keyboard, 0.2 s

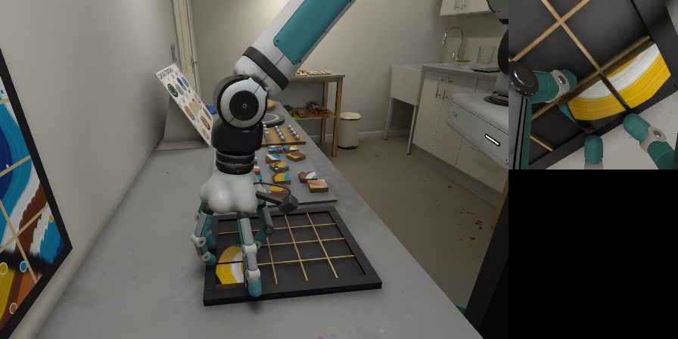R -56 334 411, -12 99 -8, -99 -13 -9, 58, tips 0 -36 147, 106 -34 135, 21 30 147, -21 30 147, -103 -33 138. Camera 364, -2 41 91, 100 4 0

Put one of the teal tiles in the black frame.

> r10 w2 x1 thumb 0 0 -1 index 3 -1 -3 middle 0 -1 -1 little -2 -1 -2
